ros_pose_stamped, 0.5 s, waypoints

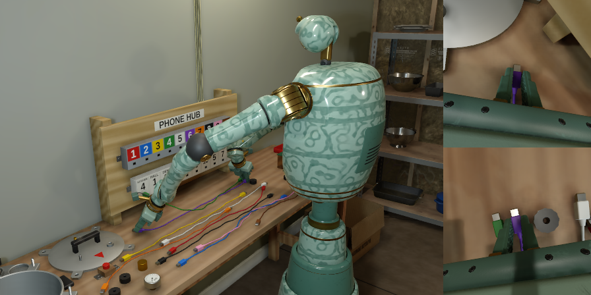R 502 -143 16, 7 -49 -87, -99 -15 0, 15. L 532 506 21, 54 26 -80, 59 -80 13, 15. Base. Camera -653 1362 818, 62 -72 -32, -76 -65 -2
right_pose: {position: {x: 0.5015, y: -0.1431, z: 0.0161}, orientation: {x: 0.734, y: -0.630, z: 0.192, w: 0.167}}
right_gripper: {position: 0.0145}
left_pose: {position: {x: 0.5319, y: 0.5064, z: 0.0210}, orientation: {x: -0.895, y: -0.315, z: -0.314, w: 0.037}}
left_gripper: {position: 0.0155}
base: {forward: 0.0000, left: 0.0000, turn_left: 0.000}

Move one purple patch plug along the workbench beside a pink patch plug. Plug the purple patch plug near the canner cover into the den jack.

right_pose: {position: {x: 0.5016, y: -0.1432, z: 0.0157}, orientation: {x: 0.734, y: -0.630, z: 0.191, w: 0.167}}
right_gripper: {position: 0.0000}
left_pose: {position: {x: 0.5048, y: 0.5014, z: 0.0367}, orientation: {x: -0.884, y: -0.345, z: -0.312, w: 0.047}}
left_gripper: {position: 0.0003}
base: {forward: 0.0001, left: 0.0000, turn_left: 0.000}
